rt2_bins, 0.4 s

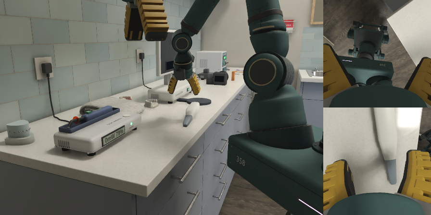R 164 -506 111, -16 -22 -96, -80 61 0, 68. L 463 -40 305, 0 0 -100, 0 -100 0, 87. Camera 603 415 308, -34 -91 -25, -94 35 -1

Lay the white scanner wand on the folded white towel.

0 105 124 105 124 131 130 58 128 128 128 128 128 128 1
